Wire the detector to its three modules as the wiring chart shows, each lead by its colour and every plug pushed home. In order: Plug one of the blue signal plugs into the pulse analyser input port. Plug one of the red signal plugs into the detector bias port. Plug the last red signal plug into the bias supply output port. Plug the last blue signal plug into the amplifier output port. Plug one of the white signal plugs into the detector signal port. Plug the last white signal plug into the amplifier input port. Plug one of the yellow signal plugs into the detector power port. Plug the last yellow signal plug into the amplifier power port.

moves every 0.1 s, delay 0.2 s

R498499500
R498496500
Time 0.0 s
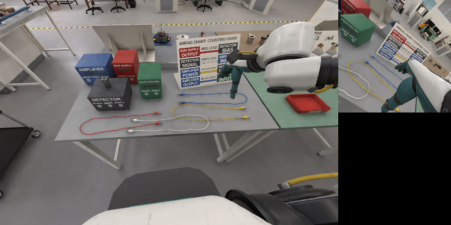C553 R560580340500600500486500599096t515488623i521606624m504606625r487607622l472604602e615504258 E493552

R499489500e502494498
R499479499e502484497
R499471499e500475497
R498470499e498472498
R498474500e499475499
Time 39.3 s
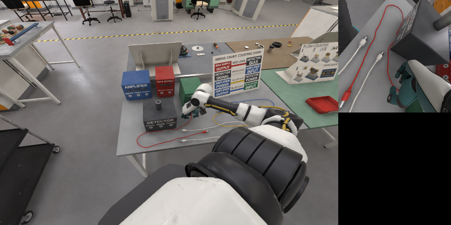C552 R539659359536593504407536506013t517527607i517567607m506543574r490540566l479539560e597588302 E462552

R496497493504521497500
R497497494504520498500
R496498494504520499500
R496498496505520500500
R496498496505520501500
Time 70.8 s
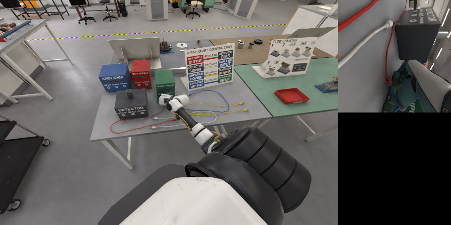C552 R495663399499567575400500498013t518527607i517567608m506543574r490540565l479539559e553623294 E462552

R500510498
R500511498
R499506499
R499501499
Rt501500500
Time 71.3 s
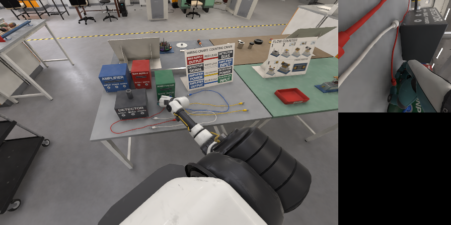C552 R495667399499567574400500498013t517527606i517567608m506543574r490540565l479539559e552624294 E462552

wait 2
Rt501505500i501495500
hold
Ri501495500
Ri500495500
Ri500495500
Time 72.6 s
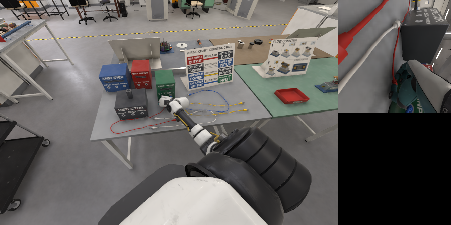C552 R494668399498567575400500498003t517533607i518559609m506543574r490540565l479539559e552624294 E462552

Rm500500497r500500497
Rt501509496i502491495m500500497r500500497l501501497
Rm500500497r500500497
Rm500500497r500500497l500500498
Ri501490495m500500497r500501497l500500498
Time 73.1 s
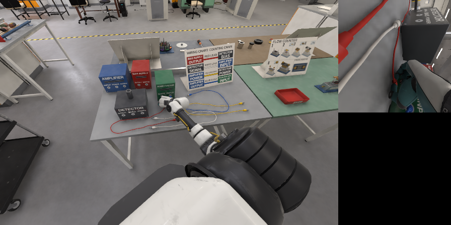C552 R494668399498567575400500498002t518534606i519558608m506543570r490540561l479539556e552624294 E462552

hold
R499498497t501510495i502489494m500500497l500501498
R495492489500500501500t502514493i503486492r499501499
R491483478501500502500t502513494i503487493m500501498l500501499
R488475465503499504500t501508496i502491495m500501498r500501499l500501499
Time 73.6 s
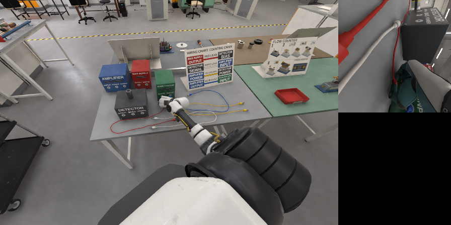C552 R495668399499567574400500498002t518534606i518558608m506543566r490541558l479540553e552624293 E462552

R487471455505498506500t500506497i501493496r500501499
R487470451506498507500t500508496i502491495m500501499r500501499l500501499
R487467452507498508500t500510495i502490494r500501499
R486462458506498508500t501511494i503488493
R486457464506498508500t501513493i502487492
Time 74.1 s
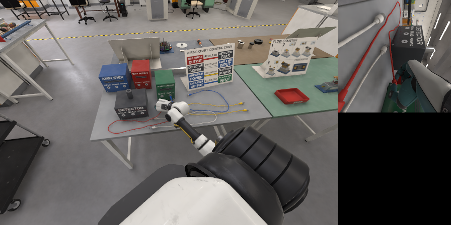C552 R490657382492563578400493496003t518534606i518558608m506545563r490542556l478541551e559627280 E462552

R487451470505499507500t502514493i501486491
R491452471504499506500t503514493
R501466465502500504500i497487491
R513485457500502503500t504513493i502486491
R519501457498503501500t503515491i503485490
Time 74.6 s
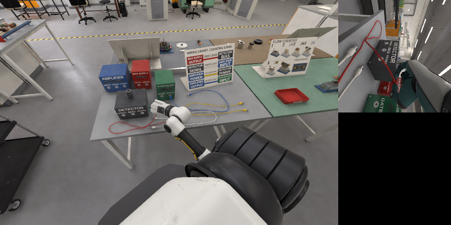C552 R484636365483554583402481493002t516534606i519558609m506545562r490543556l478542551e561629266 E462552

R519508464498503500500
R511508479
Rt502511494i501489493
R498500500t501506497i500493496r499501500
hold
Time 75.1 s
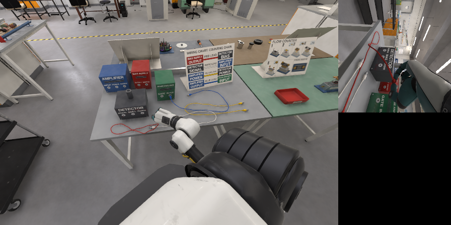C552 R492634347485555582402478497002t518534606i520558608m506545562r490543556l478542551e568626248 E462552

hold
hold
hold
R498500500
hold
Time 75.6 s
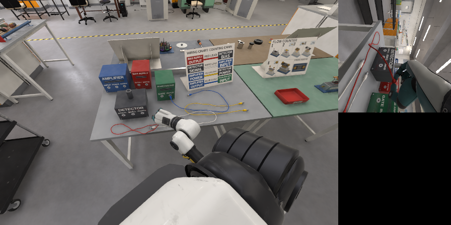C552 R492635347485555582402478497003t518534606i519558608m506545562r489543556l478542551e569626247 E462552

hold
hold
R498499500 B503501504
B511505515
B523511530
B534517544
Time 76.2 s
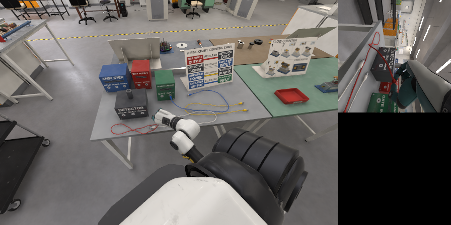C552 R492635347485555582402478497003t518534606i519558608m506545562r489543556l478542551e568626247 E462552

B541521553
B543522557
B542522555
B536519548
B527514536
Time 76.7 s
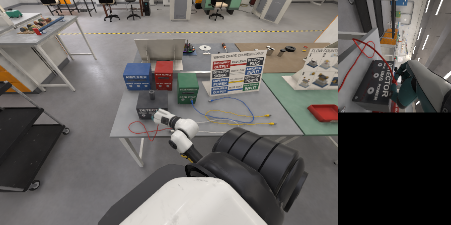C552 R491635347485555582402479497003t518534606i519558608m506545562r489543556l478542551e566627247 E462552

B515507520
hold
hold
hold
hold
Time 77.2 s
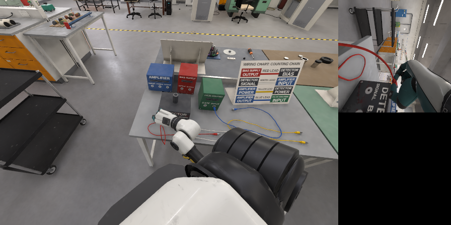C552 R493635347485555582402479497003t518534606i519558608m506545562r489543556l478542551e571626246 E462552

hold
hold
hold
hold
R500500498
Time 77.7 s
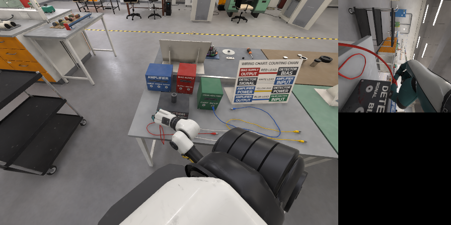C552 R492635347485555582402478497003t518534606i519558608m506545562r489543556l478542551e568626247 E462552

R504504492499501500500
R509510485498502499500
R515519480496503498500
R519526479495504497500
R521533483494505497500
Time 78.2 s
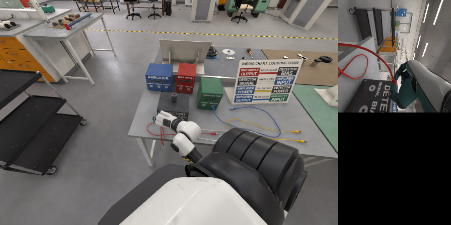C552 R494637344486556582402479498003t518534606i519558608m506545562r489543556l478542551e569625243 E462552

R521536490493506496500
R518531503493505496500
R513522512495504497500
R506512512
R501504505
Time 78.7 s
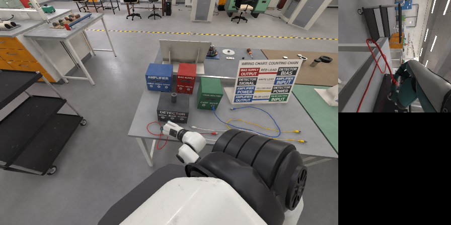C552 R504653339496564576402484508003t518534606i519558608m506545562r489543556l478542551e575620237 E462552

hold
hold
hold
hold
hold
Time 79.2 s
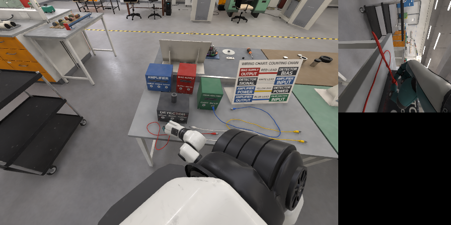C552 R506656341498566575402486510003t518534606i519558608m506545562r489543556l478542551e577620240 E462552

R498499501
R498499501
hold
hold
R500499509495498500500t502508496
R501499518492496501500i501492495
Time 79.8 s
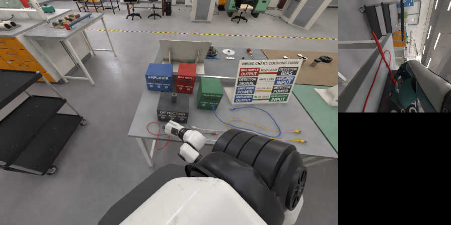C552 R506656341498566575402486510003t518534606i519558608m506545562r489543556l478542551e577620241 E462552

R502498521494496500500t501509496i501491495
R501499516t501508496i501492496
R499499510499500500500t500508496
R499499506
R499499505
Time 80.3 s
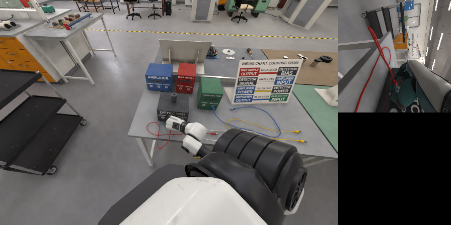C552 R507656347495571570401486507003t519533607i518558608m506545562r489543556l478542551e585617254 E462552

R499499506
R499499507
R500499506t501509496i502491495
R500499505t501511495i502490494
Rt501512494i502488493
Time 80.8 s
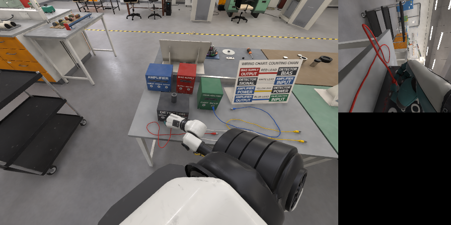C552 R507656351495572569401486507003t519534606i519558608m506545562r489543556l478542551e585617258 E462552

Rt500514493i501487492
Rt500516492i500485491
Rt501517490i499484489
hold
R498499503
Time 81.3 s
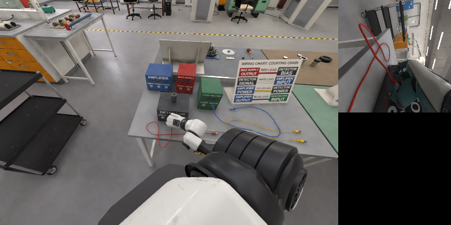C552 R507656352495572569401486507002t519534606i522557608m506545562r489543556l478542551e586617259 E462552

hold
hold
hold
R499500503
R498500505
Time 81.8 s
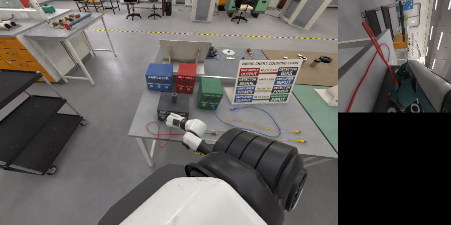C552 R507656352495572569401486507003t520534606i518558608m506545562r489543556l478542551e586617259 E462552

R498500506
R499500507
R500500508
R500500508t499517491
hold
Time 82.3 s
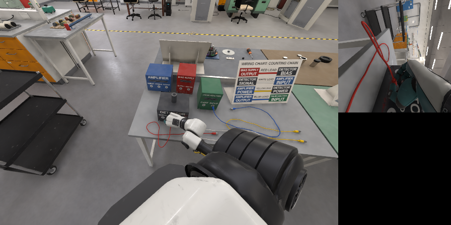C552 R507656353495572569401486507003t521534606i518557608m506545562r489543556l478542551e585617261 E462552

hold
hold
R499499502
R498499499
R498499498t498517490
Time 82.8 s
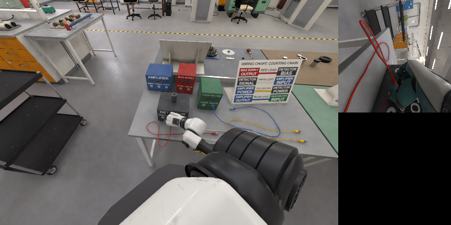C552 R507656354495572569401486507003t521534606i518557607m506545562r489543556l478542551e586617262 E462552

R498500497
Rt497513493i503487492
R498499498t497509496i502491495m500500499r500500499
Rt498508496i502492495
Ri502491494
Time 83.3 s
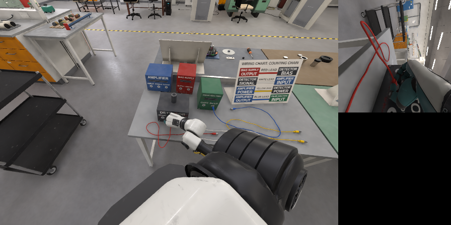C552 R507656352495572570401486507003t519534606i518558608m506545562r489543556l478542551e585618259 E462552

Rt499511494i502489493m500500501
Rt500505497i501494497m500500501
R498498501t501500500i501500500m500500499
Rt500498500i500502500m500500499
R499498500t500495502i500504500
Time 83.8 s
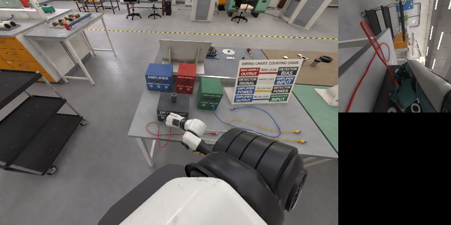C552 R507656352495572569401486507003t518533607i519558608m506545562r490543555l478542551e585618259 E462552

Rt498489500i498512499m500499503r500499502l500499501
R499498499t498490500i498512499m500499506r500499504l501498505
R500492495500499499500t499494500r500498507l500499504
R502483488499498497500t499499499m500500506l501498504
R504480484498494494500m500500506r500500502l501499504
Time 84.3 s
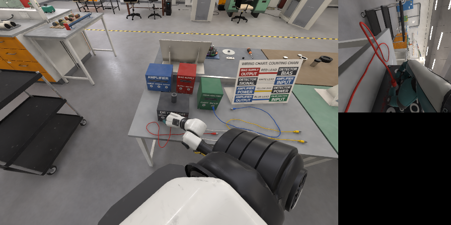C552 R507655352495572569401486507020t517522607i517570608m506544566r490542558l478540553e585617259 E462552

R504485483497490490500m500500506r500500502l501499504
R504494485495487488500t500501500i500499500r500500502
R504500486494486487500r500500502
R504503488494486486500r500500502l500500501
R504505489494486486500
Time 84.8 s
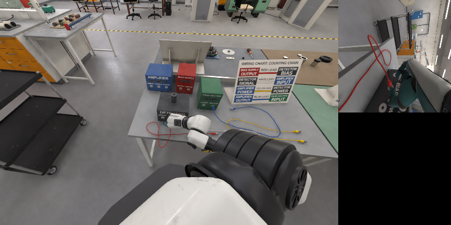C552 R510649344495576565400500493020t517522606i517571607m506544574r490541564l479539559e596608266 E462552

R504505491494485487500
R505506493494485487500r500499501
R507505495493485487500
R507505496493486487500
R509504498493486487500
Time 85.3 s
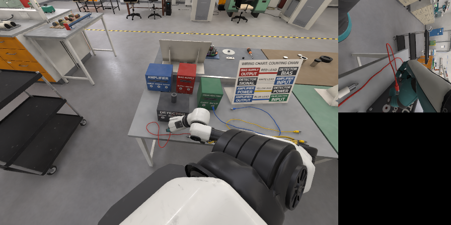C552 R513653339498582557408520468019t517523607i517571607m506544574r490540566l478539560e602597279 E462552

R510504499492486488500
R512503501491486488500
R514502502491486489500
R516501501490486489500
R519499500489486489500
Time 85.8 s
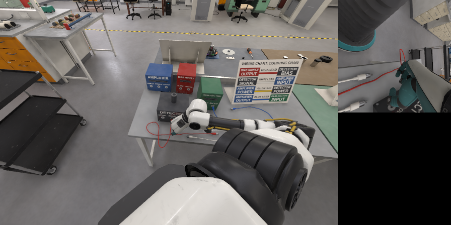C552 R519655338503588547424533443019t517523607i517571607m506544574r490540566l478539560e602589292 E462552

R520498499488486490500
R523498499488486491500
R526498499488486492500
R529498499488486492500
R533499499488485492500
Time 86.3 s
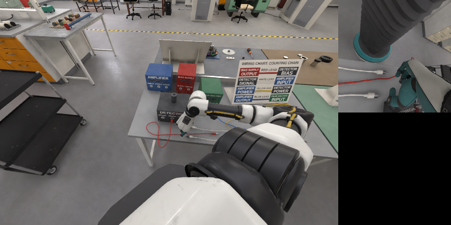C552 R529655338509594533444532423019t517523607i517571607m506544574r490540566l478539560e600582302 E462552

R536500499488485493500
R540501499488485493500
R543502499488485493500
R546504499488484494500
R549505498488484495500
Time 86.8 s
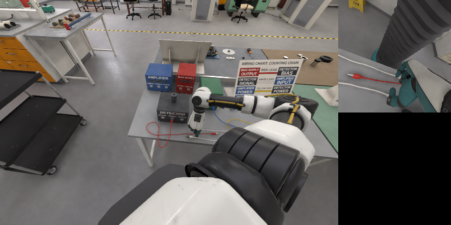C552 R548656337515598515472519406019t517523607i517571607m506544574r490540566l478539560e600575306 E462552

R546508497489486496500
R539513496490489496500
R525513496493493497500
R511507497
hold
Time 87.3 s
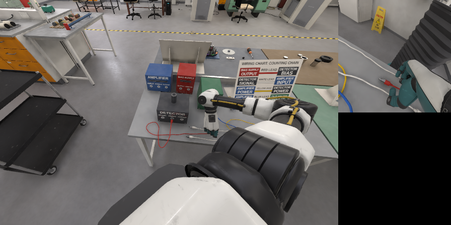C552 R570661336520598501496501400019t517523607i517571607m506544574r490540566l478539560e600577305 E462552

hold
R498499499500500500500
hold
hold
hold
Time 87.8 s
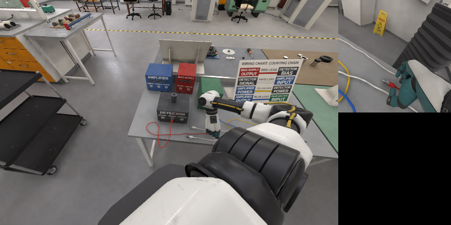C552 R572662335521598499498500400019t517523607i517571607m506544574r490540566l478539560e599582303 E462552

hold
R500498500
R500497499
hold
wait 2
R499505499t500504500i500496500
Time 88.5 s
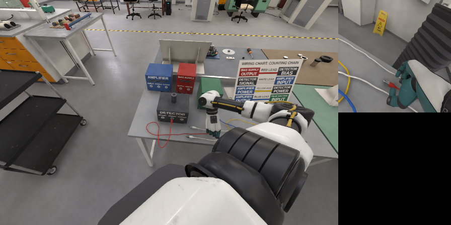C552 R572662335521598499498500400019t517523607i517571607m506544574r490540566l478539560e600581303 E462552

R499511499500499500500t500504499i500496499r500500499l501500499
R498514500t500503500i500497500r500501500l501500500
R499513500t501504499i501496499m500499499r500500499l500500499
R499510500t500501500i500499500m500500501r500500501l500500501
R499507499t500502499i500496499m500500499r500500499l500500499
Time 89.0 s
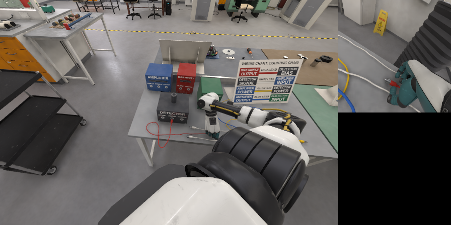C552 R572666336520598499498500400014t517527606i517567607m506544574r490540566l479539559e598588300 E462552

Rt500498501i500501501m500500501r500500501l500500501
R499500499
hold
hold
hold
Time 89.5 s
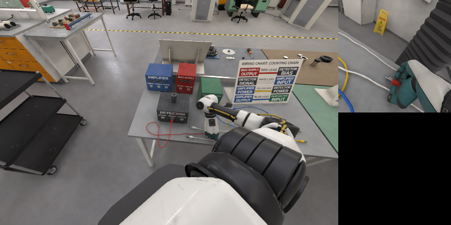C552 R572669335520598500499500400012t517528606i518566608m506543574r490540566l478539560e596594298 E462552

Rt500504500i500495500
hold
Rt500504500i500495500
Rt500503500i501495500
Ri501495500
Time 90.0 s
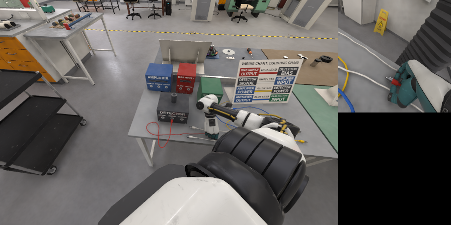C552 R572669336521598500499500400007t518530606i518562608m506543574r490540567l478539560e596593298 E462552

Rt500502500i501495500
Rt500499500i500499499r500500499
Rt500504498i500495497m500500499r500500498l501501499
Rt500508497i501492496m500500497r500500497l501500497
Rt501510496i502490495r500500497l501500497
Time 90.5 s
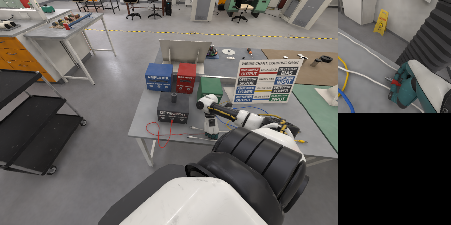C552 R572669335521598500499500400004t518532606i519558608m506543574r490540566l478539560e596593298 E462552

Rm500500497r500500497l501500497
Rt501509496m500500497r500500497l501501497
Rt501509496m500500497r500500497
Rm500500497r500500497l500500498
Rt501509496i502490495m500500497r500501497l500500498
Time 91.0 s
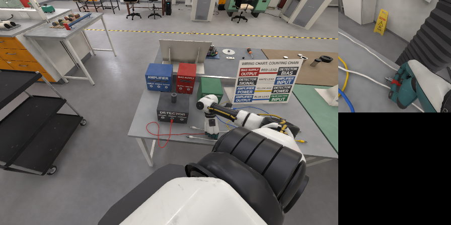C552 R572669335521598500499500400001t518534606i519556608m506544570r490540561l479540555e596593298 E462552

hold
R499492501500501499500t501514493i502486492m500500497r500501498l500501498
R498481504500504499500t501515492i502485491m500500497
R495471509501509499500t502516492m500501498r500501498
R493467513501514498500m500501498l500501499
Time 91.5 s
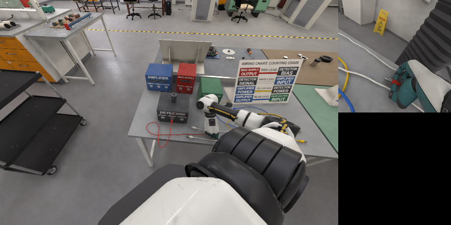C552 R572668336521598500498500400001t517534606i520556608m506544565r490541558l479540552e596593298 E462552

R492467516501518497500m500501499r499501499
R492469518501519497500r499502499
R492471518501519498500
R492474517501519498500
R492475517501519497500
